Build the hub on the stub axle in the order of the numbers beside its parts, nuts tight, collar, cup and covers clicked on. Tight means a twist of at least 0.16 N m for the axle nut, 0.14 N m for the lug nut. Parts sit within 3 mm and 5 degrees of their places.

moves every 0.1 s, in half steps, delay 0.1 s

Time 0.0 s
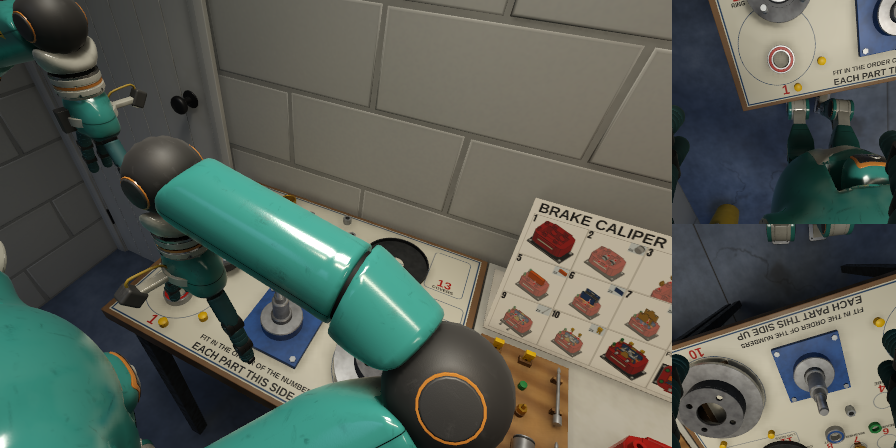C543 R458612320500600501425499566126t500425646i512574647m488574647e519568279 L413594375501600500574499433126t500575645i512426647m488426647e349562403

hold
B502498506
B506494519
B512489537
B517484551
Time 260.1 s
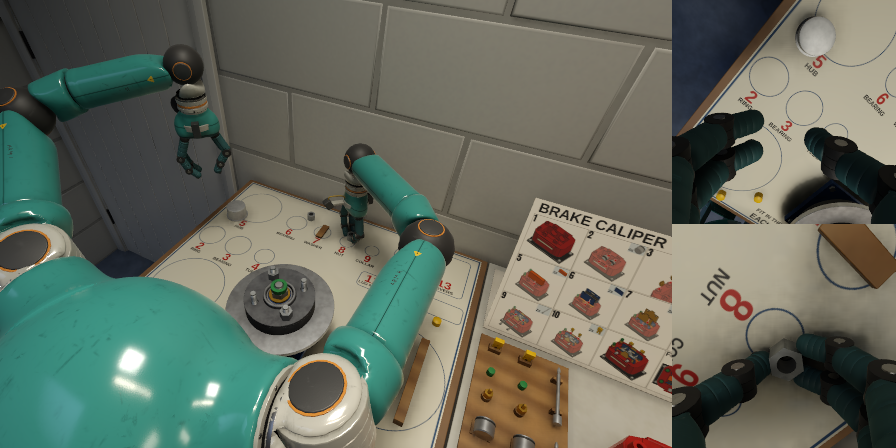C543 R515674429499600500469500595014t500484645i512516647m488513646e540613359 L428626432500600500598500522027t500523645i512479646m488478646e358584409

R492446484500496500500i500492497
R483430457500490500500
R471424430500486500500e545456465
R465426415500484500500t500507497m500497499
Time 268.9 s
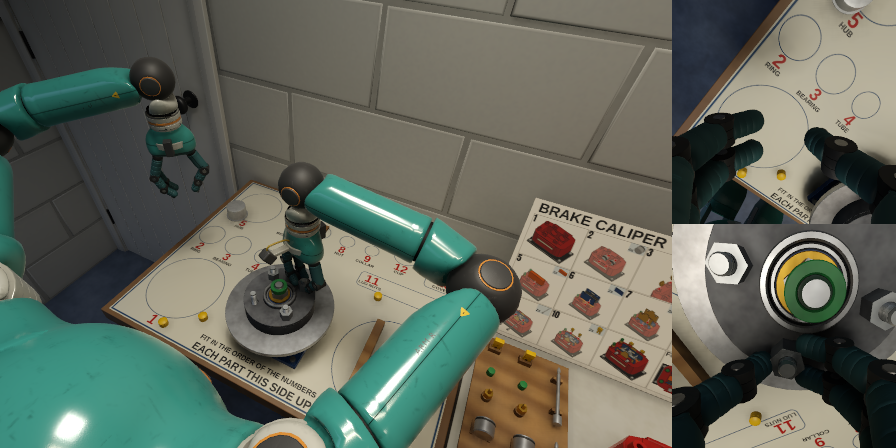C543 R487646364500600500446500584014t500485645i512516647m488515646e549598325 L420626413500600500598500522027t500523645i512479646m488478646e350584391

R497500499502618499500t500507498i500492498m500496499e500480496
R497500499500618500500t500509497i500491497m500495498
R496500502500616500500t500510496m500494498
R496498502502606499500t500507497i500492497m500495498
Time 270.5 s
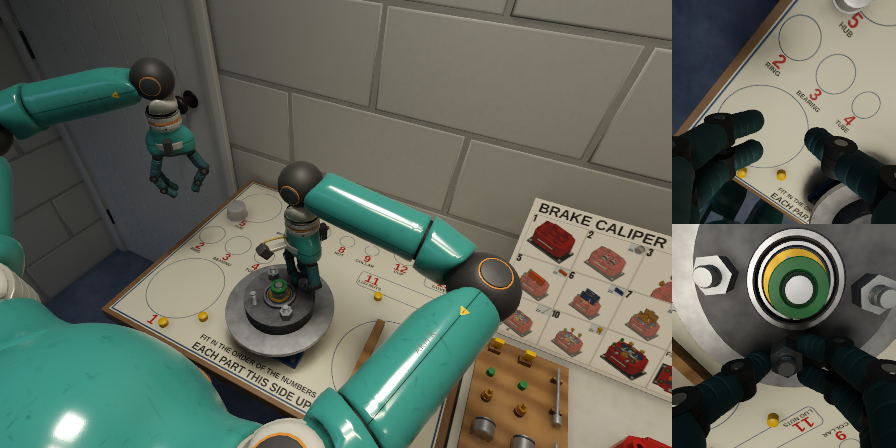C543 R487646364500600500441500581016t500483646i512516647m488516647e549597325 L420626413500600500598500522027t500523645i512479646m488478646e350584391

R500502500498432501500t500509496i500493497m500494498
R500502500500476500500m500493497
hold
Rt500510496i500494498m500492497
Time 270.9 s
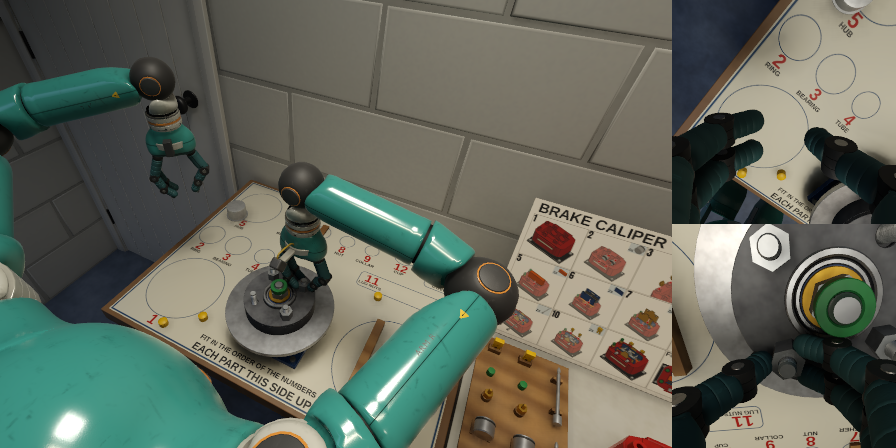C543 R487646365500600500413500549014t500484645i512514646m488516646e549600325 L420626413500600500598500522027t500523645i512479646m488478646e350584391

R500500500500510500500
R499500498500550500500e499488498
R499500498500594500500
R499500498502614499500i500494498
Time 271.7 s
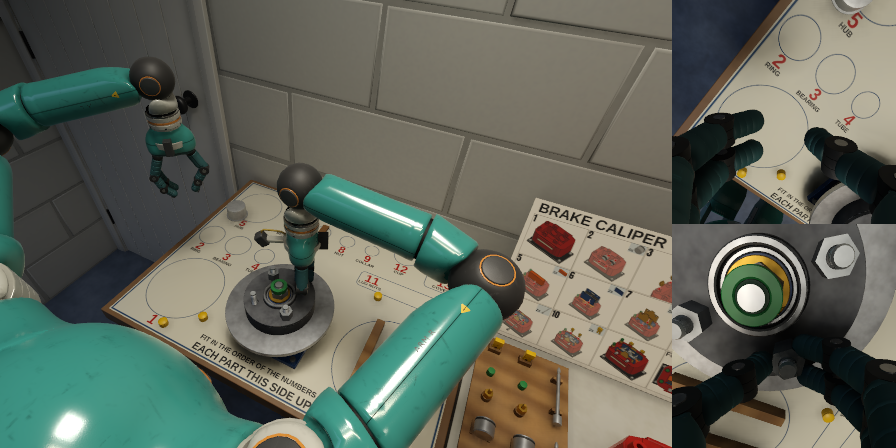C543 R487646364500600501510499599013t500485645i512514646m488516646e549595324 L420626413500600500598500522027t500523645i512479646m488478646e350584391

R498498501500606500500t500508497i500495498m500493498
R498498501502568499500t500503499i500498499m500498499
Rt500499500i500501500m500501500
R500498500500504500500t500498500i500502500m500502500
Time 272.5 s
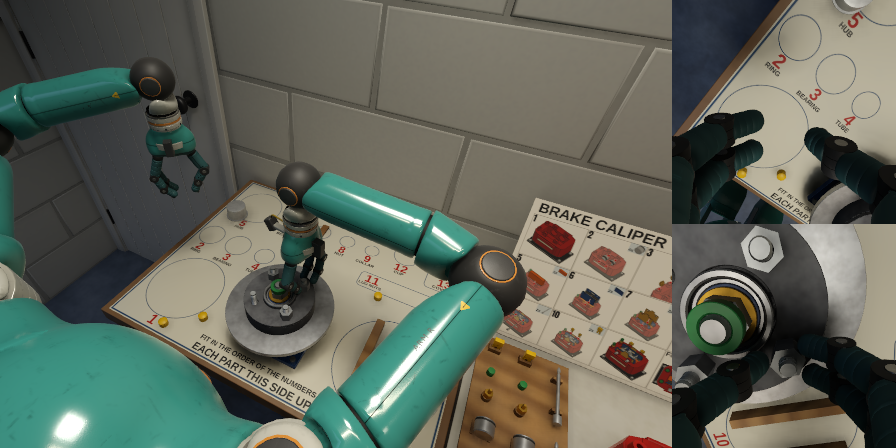C543 R486646364500600500546500589021t500481645i512518647m488520647e549593324 L420626413500600500598500522027t500523645i512479646m488478646e350584391

R504500498498382501500t500504500i500496500m500496500
R502502499498382501500i500495500m500495500e501510502
R503502501498382501500i500499500m500495500
R503502501500382500500t500500499i500499499m500499499
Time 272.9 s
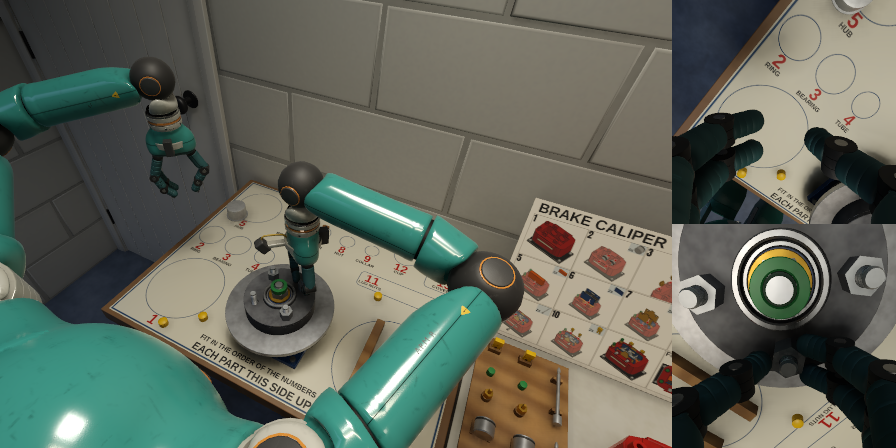C543 R487645364500600500460500592017t500483645i512516647m488518647e549596325 L420626413500600500598500522027t500523645i512479646m488478646e350584391

R501504502500398500500t500504498i500496498m500497498
R500504500500482500500t500508497i500491497m500495498
R499500498500570500500i500492497
R499500498500610500500t500505498i500494498m500497499e498480496
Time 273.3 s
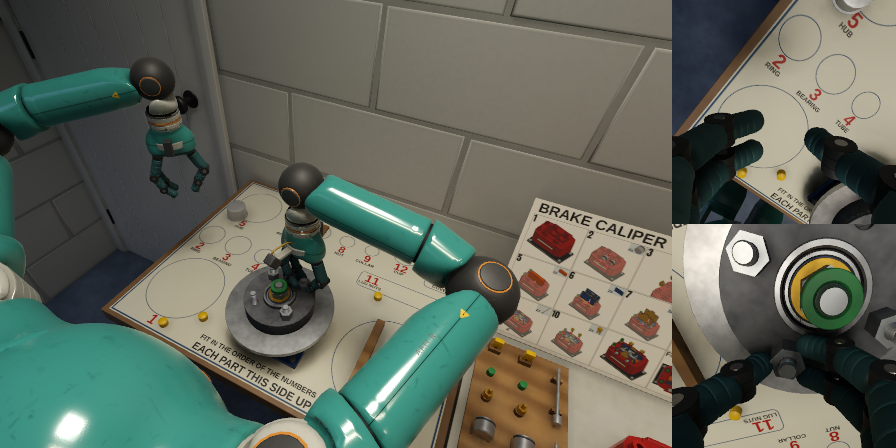C543 R487646364500600500429500571014t500485645i512516646m488516646e550599325 L420626413500600500598500522027t500523645i512479646m488478646e350584391

R497500499502618499500
R497500499502618499500t500506498i500493498m500496499
R497500499500618500500t500507498i500492498
R498500501500616500500t500508497i500491497m500495499
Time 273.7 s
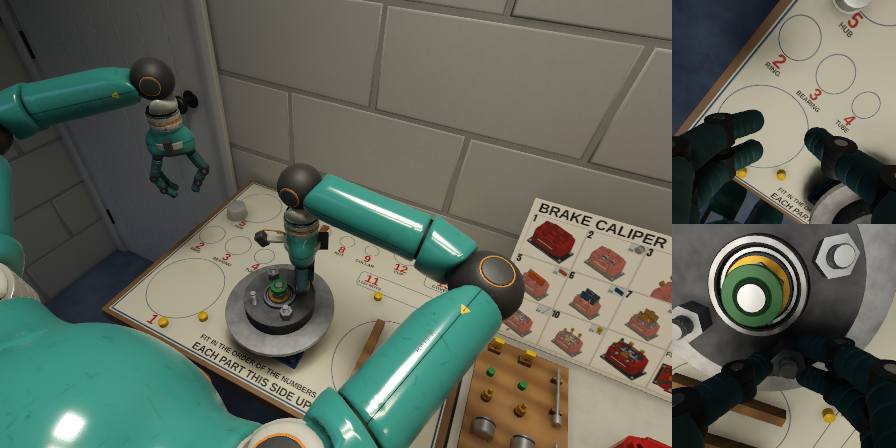C543 R487646364500600500499500600014t500485644i512516646m488515646e549595325 L420626413500600500598500522027t500523645i512479646m488478646e350584391

R498500501502606499500t500505498i500494498m500497499e497482499
R498498501501566497500t500502499i500498499m500499499
R500496500500524500500t500499500i500501500m500501500
Rt500498500i500502500m500502500
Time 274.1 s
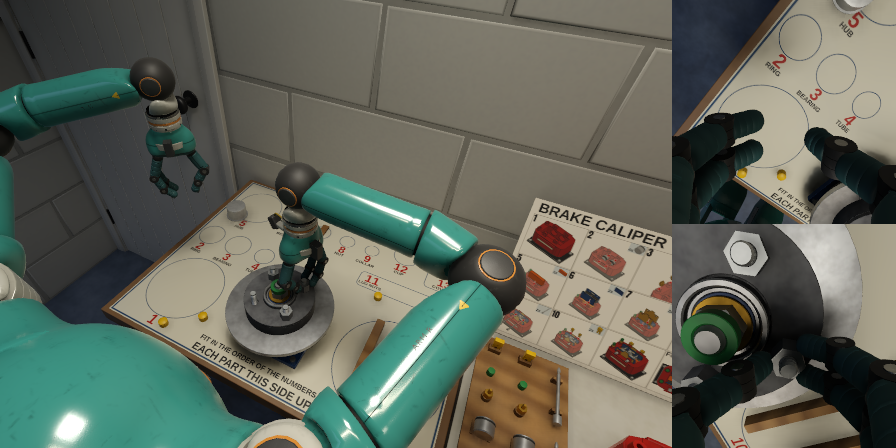C543 R486646364500600500565500576015t500484645i512517646m488515646e549592324 L420626413500600500598500522027t500523645i512479646m488478646e350584391

R500498500500494500500t500498500i500502500m500503500
R500500500500452500500
R502500499498406501500m500501500
R504500498498386501500t500499500
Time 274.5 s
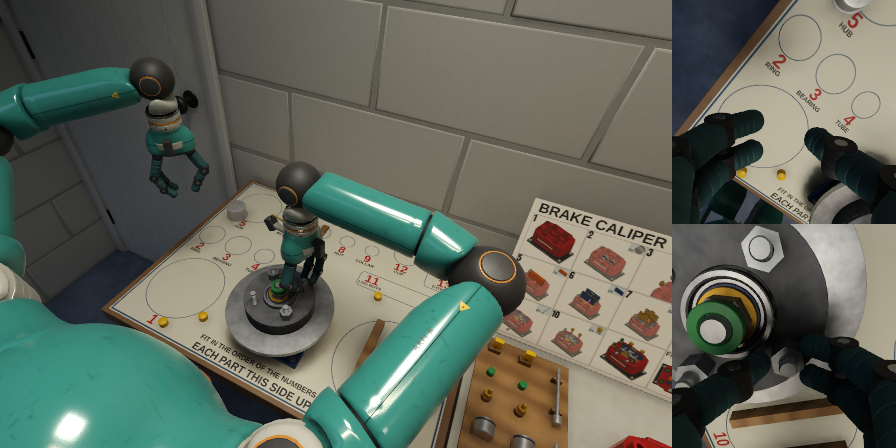C543 R486646364500600500555500584019t500482645i512519647m488518646e549593324 L420626413500600500598500522027t500523645i512479646m488478646e350584391

R502500499498382501500t500503501i500496500m500501501e501510502
R502500499498382501500i500495500
R503500501498382501500t500504500i500495500
R503502501498382501500t500501499i500498499m500498499
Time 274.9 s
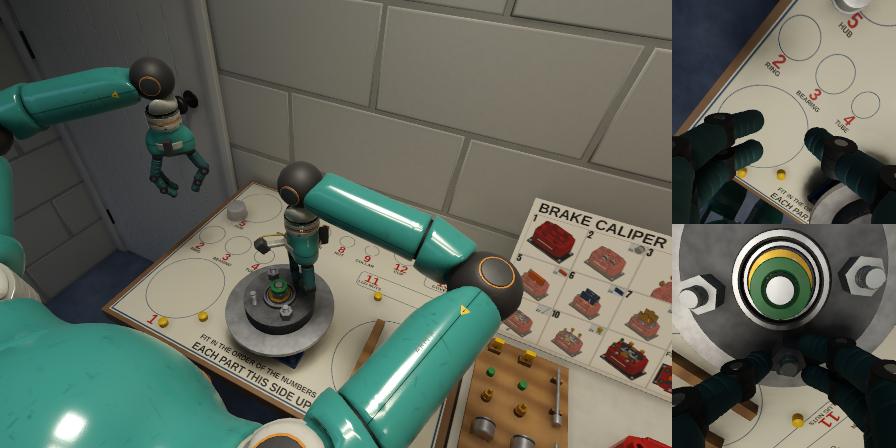C543 R487645364500600500460500592018t500484646i512518647m488520647e549596325 L420626413500600500598500522027t500523645i512479646m488478646e350584391

R501504502501398502500t500505498i500495498m500495499
R501502502500482500500t500508496i500494497m500492497e500498500
R500502500500570500500i500496498m500494498
R497500499502610499500t500506497i500497499
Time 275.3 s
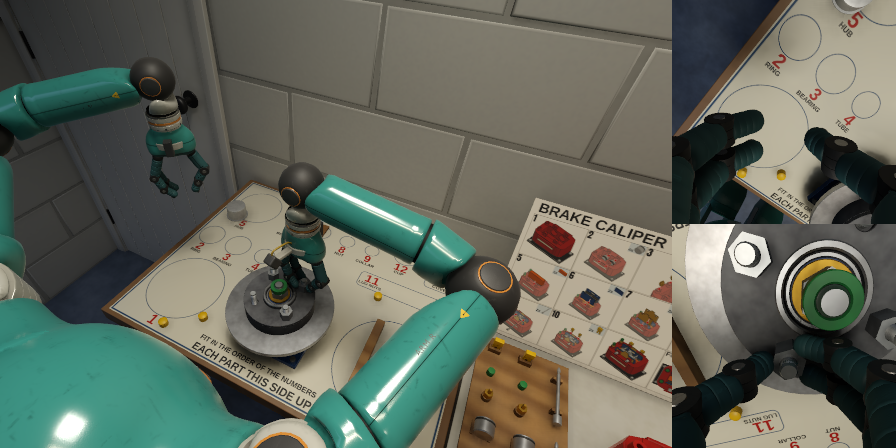C543 R487646364500600500429500571014t500485645i512515646m488518646e549599325 L420626413500600500598500522027t500523645i512479646m488478646e350584391

R498500501502618499500t500505498
R498500501502618499500t500506498m500494498e498478496
R498500501501618497500t500508497i500496499m500493498
R498500501500618500500
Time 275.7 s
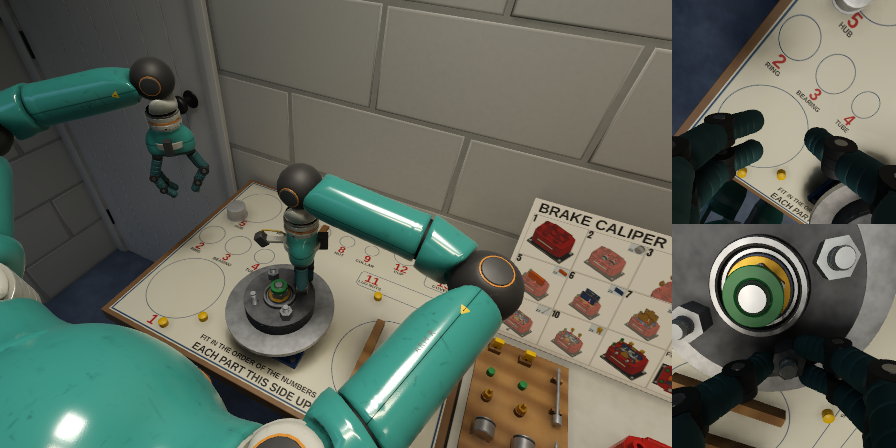C543 R487646364500600500499500600014t500485644i512514646m488517646e549595325 L420626413500600500598500522027t500523645i512479646m488478646e350584391

R498500501500608500500t500506498i500497499m500495499
R500498500502566499500t500502500i500499500m500498500
R500496500502522499500t500499500i500501500m500501500
R502498499500506500500t500498500i500502500m500502500
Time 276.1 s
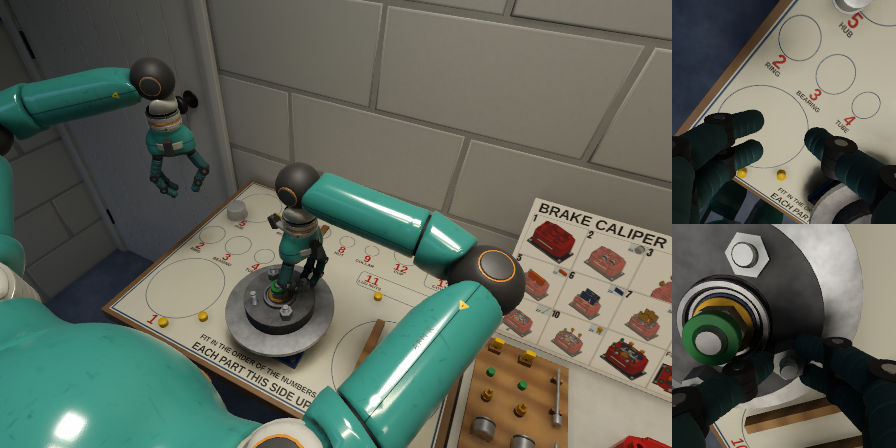C543 R486646364500600500566500575015t500485645i512515646m488518647e549593325 L420626413500600500598500522027t500523645i512479646m488478646e350584391

R502498499498494501500t500497500i500503500
R502500499498452501500m500502500
R502500499500406500500m500499500e501510502
R502500499500386500500
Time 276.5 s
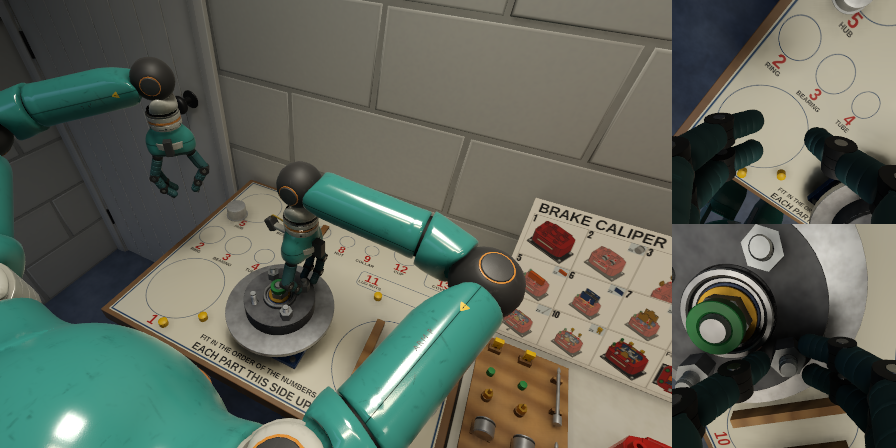C543 R487646364500600500546500589020t500482645i512518646m488520646e549594324 L420626413500600500598500522027t500523645i512479646m488478646e350584391

R502498499498382501500t500503500i500497500m500496500
R502500499498382501500t500504500i500501500m500495500e503514501
R503502501498384501500m500499500
R503502501498382501500t500501499i500499499m500498499
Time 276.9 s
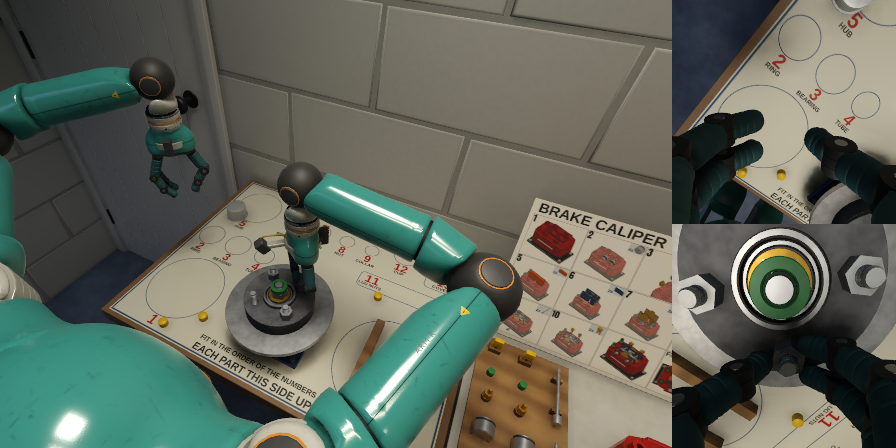C543 R487646364500600500460500592017t500484645i512518646m488517647e549597325 L420626413500600500598500522027t500523645i512479646m488478646e350584391

R501504502498388501500t500505497i500495498m500495498e501512502
R501502502500432500500t500509496i500492498m500493497
R500500500500476500500m500494498
R500500500i500492498
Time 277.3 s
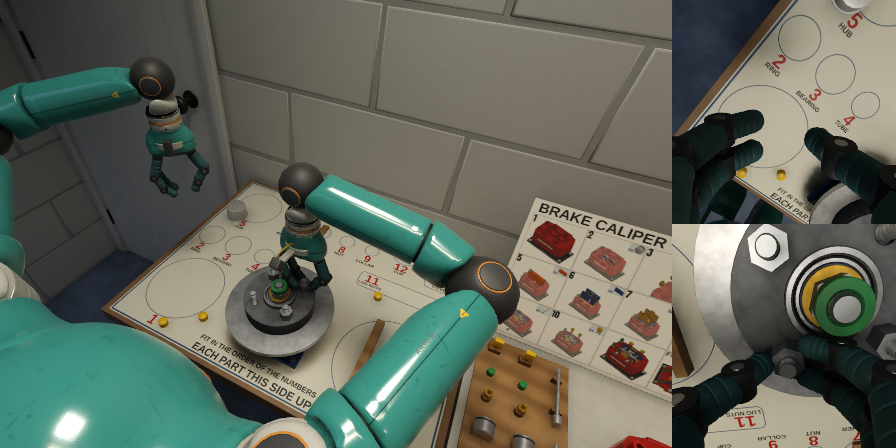C543 R487646364500600500413500550014t500485644i512517646m488515646e549599325 L420626413500600500598500522027t500523645i512479646m488478646e350584391

hold
R500500500500510500500
R499500498500550500500
R499500498500594500500t500506498i500494498m500496499
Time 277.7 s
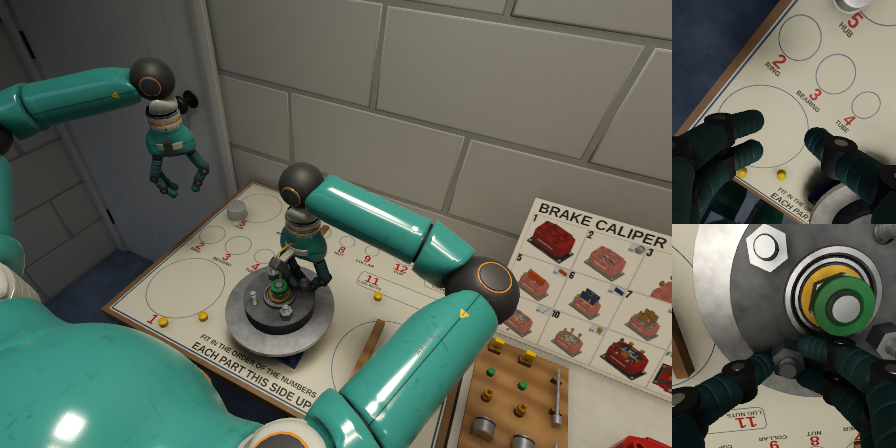C543 R487646364500600500417500556014t500485644i512516646m488515646e549599325 L420626413500600500598500522027t500523645i512479646m488478646e350584391

R497500499502614499500t500504499i500495499m500497500
R497500499502618499500t500505498m500497499e497484499
R497500499502618499500t500507498i500494499m500496499
R497500499502618499500t500508497i500493498m500495498
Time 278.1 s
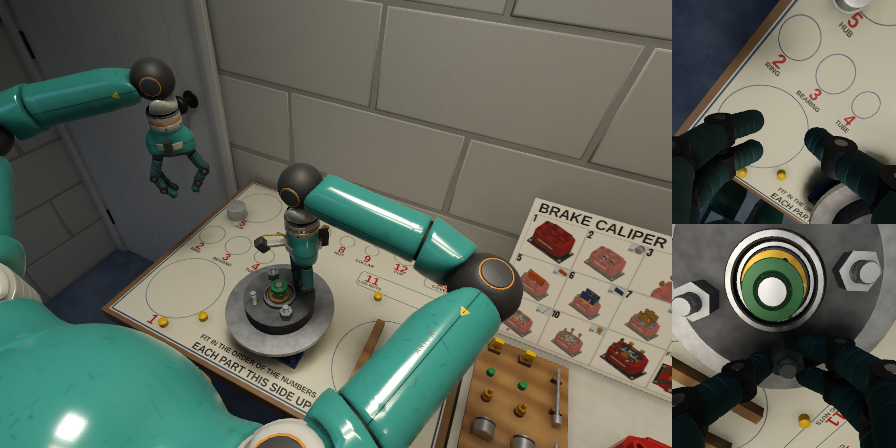C543 R487646364500600500488500599014t500485644i512516646m488515646e549597325 L420626413500600500598500522027t500523645i512479646m488478646e350584391

R498500501500616500500e498480496
R498500501500606500500t500506498i500494498m500496499
R498500501500566500500t500502499i500498499m500499499
R500498500500524500500t500499500i500501500m500501500
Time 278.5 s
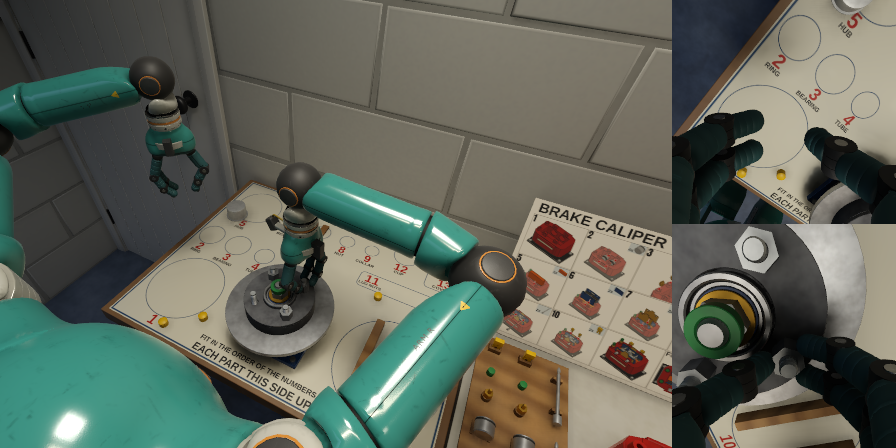C543 R486646364500600500563500578014t500485645i512517646m488515646e549593324 L420626413500600500598500522027t500523645i512479646m488478646e350584391

R500498500t500497500i500502500m500502500
R500498500500494500500t500497500i500503500m500503500
R500498500500452500500i500502500
R502500499500406500500
